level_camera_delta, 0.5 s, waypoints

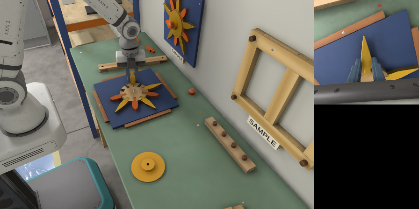R -103 600 767, 0 100 -1, 99 0 13, 21. Camera 639, 0 70 71, 100 0 0

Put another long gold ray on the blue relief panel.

R500507500500500500479
